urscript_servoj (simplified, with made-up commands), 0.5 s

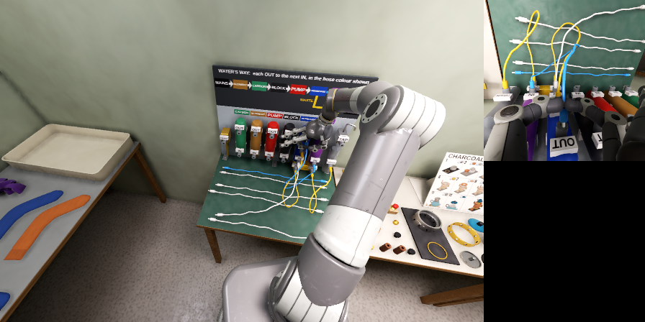R joints 44 43 24 82 -25 68 -114, 642 -259 1048, 9 16 -98, 29 94 18, 0, tips 0 -13 156, 30 126 155, 0 10 157, -30 126 155. Torso joints 843. Base. Head -8 48. Camera 18 145 1711, 66 -9 -74, -14 -99 0
servoj([0.7698, 0.7451, 0.4138, 1.4299, -0.4316, 1.1787, -1.9954])
rq_move(255)
set_thumb([0.000, -0.013, 0.156])
set_index([0.030, 0.126, 0.155])
set_middle([0.000, 0.010, 0.157])
set_ring([-0.030, 0.126, 0.155])
set_torso([0.843])
set_base([0.000, 0.000, 0.0000])
set_head([-0.1409, 0.8383])

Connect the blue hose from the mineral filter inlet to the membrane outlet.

servoj([0.6897, 0.8504, 0.3541, 1.2198, -0.5533, 1.5351, -2.0689])
set_thumb([0.000, 0.003, 0.145])
set_middle([0.000, -0.015, 0.138])
set_ring([-0.030, 0.127, 0.155])
